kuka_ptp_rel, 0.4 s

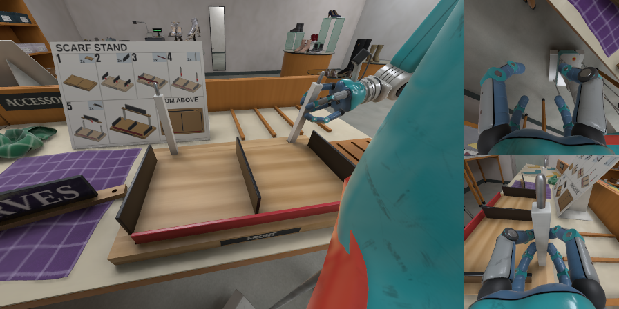R joints 40 108 -115 105 40 68 142, 247 -476 133, 63 72 -28, 47 -64 -60, 22, tips 0 -17 121, 17 0 122, 0 19 123, -17 0 123. L joints 53 74 -38 121 -88 101 11, 382 329 232, 0 0 -100, 70 -71 0, 70, tips 0 42 123, 42 0 123, 0 -42 123, -42 0 123. Torso joints 478. Base. Head -48 38. Camera 134 -64 284, 53 -59 -62, -74 -67 0

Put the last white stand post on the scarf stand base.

R: PTP_REL {A1 -0.10, A2 0.26, A3 -0.02, A4 0.08, A5 -0.45, A6 -0.78, A7 0.54}
R: GRIP(7.5)
R: SET_ring({ring_x 0.0, ring_y 0.0, ring_z -1.0})
L: GRIP(69.9)
